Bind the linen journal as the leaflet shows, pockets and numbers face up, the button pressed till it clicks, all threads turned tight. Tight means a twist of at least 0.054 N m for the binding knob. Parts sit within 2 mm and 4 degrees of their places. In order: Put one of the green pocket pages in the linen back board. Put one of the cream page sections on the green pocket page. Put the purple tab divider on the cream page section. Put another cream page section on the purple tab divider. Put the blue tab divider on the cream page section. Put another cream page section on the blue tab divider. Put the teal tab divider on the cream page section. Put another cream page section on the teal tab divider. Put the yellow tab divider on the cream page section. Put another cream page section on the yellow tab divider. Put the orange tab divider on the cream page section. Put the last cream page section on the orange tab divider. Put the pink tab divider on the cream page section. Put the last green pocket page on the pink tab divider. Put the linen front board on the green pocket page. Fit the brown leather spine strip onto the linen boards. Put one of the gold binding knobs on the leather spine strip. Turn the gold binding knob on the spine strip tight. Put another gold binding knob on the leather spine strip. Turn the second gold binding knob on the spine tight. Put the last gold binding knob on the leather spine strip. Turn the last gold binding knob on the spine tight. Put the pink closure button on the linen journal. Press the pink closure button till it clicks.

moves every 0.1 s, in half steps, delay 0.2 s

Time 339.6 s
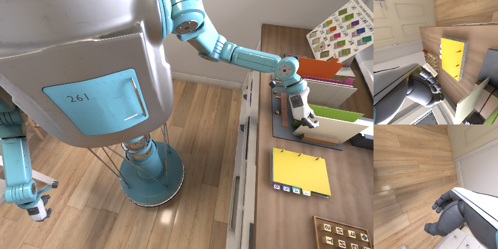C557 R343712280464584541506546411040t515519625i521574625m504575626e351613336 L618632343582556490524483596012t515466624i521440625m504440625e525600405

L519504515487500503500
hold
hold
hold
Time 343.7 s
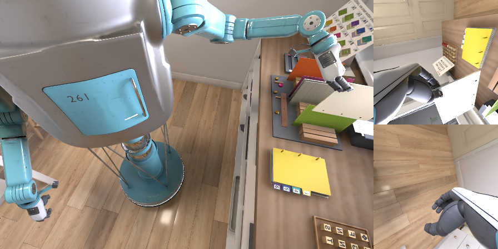C557 R343712280464584541506546411040t515519625i521574625m504575626e351613336 L625595350581556481524498597000t515459624i520447625m504447625e534586413

L447532439534500487500
L445544437534500487500
L447550439534498487500
L450552438534498487500
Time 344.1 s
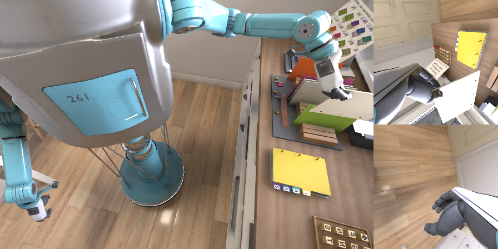C557 R343712280464584541506546411040t515519625i521574625m504575626e351613336 L616598339585553493522476595000t515459624i520447625m504447625e535583414

L451552440536500488500
L452554442534500489500
L453556444533498488500
L453558444534498487500
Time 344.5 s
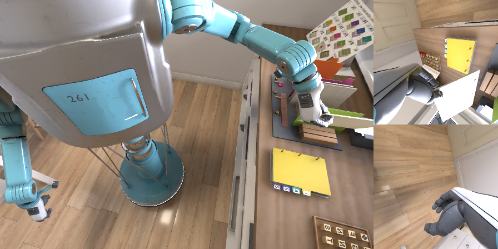C557 R343712280464584541506546411040t515519625i521574625m504575626e351613336 L605610327589545507518450585000t515459624i520447625m504447625e541583409

L453560446536498488500e547518414
L455562448536498488500e520550406
L453562446536500488500e498564401
L455562445536500488500
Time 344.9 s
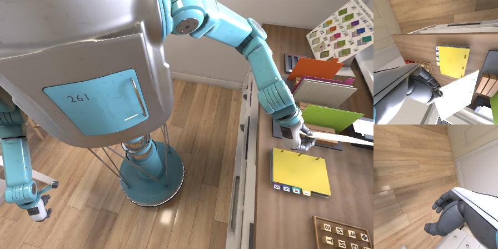C557 R343712280464584541506546411040t515519625i521574625m504575626e351614336 L594624314593530521509426567000t515459624i520447625m504447625e553588388

L455566445534500489500
L456568446534500489500
L456570449534500489500
L460572451534498489500t503472486m501511494
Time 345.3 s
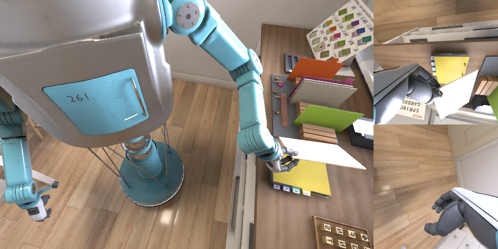C557 R343712280464584541506546411040t515519625i521574625m504575626e351613336 L586635304595517527502412548000t515459624i520447625m504447625e550599372

L466574457534498489500
L472574464533500488500
L480566474526500490500
L488550483521500494500
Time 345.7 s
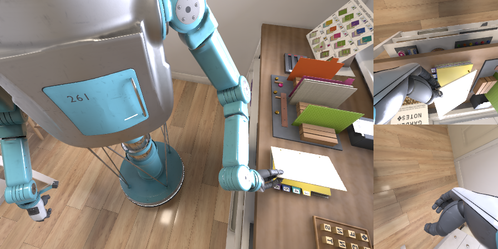C557 R343712280464584541506546411040t515519625i521574625m504575626e351613336 L578652293595499531492402520000t515460624i520447625m504447625e536609347

L495526493
L498508499
hold
L500500503500500500500
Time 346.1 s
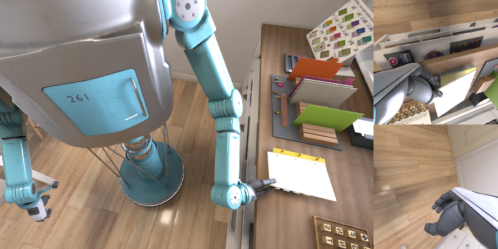C557 R343712280464584541506546411040t515519625i521574625m504575626e351613336 L576659291595493531489401511000t515460624i520447625m504447625e531610340

L503498503
L514488509500500503500
L525478517498500506500
L535474526496500507500
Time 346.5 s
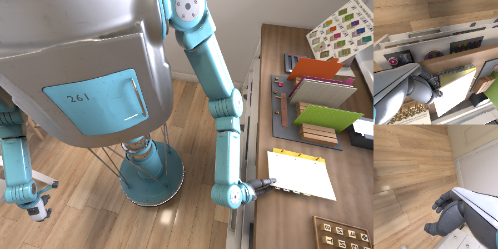C557 R343712280464584541506546411040t515519625i521574625m504575626e351613336 L577658291595494531490401511000t515460624i520447625m504447625e533610341

L541476529495500506500
L541490526497500503500
L534504522
L520518514
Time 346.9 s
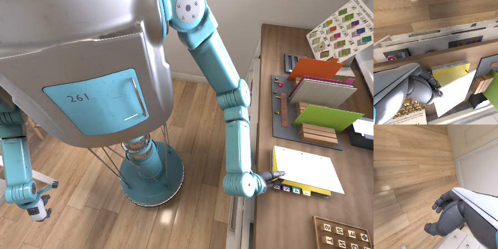C557 R343712280464584541506546411040t515519625i521574625m504575626e351613336 L585654297595499531495401514000t515460624i520447625m504447625e538608348

L508524506
L500516500
hold
hold
